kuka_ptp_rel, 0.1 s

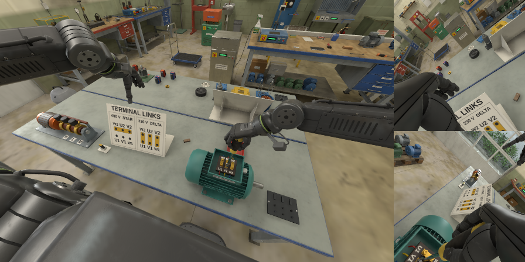R joints 106 36 -114 112 117 -39 -31, 424 -20 395, -1 0 -100, -2 100 0, 19, tips 17 23 104, 17 52 105, 4 56 105, -11 47 100, -23 50 92. L joints 8 109 4 124 84 -64 53, 442 369 528, 0 0 -100, -98 -21 0, 81, tips 13 10 103, 18 -89 104, 3 -90 105, -11 -90 102, -24 -88 86. Torso joints 935. Base. Camera 124 25 801, 61 21 -76, 33 -94 0

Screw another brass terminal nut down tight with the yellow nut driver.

R: PTP_REL {A1 3.72, A2 -1.78, A3 -4.04, A4 2.58, A5 -11.63, A6 3.33, A7 18.65}
R: GRIP(3.9)
L: PTP_REL {A1 -0.07, A2 0.04, A3 0.06, A4 0.03, A5 -0.01, A6 0.02, A7 0.06}
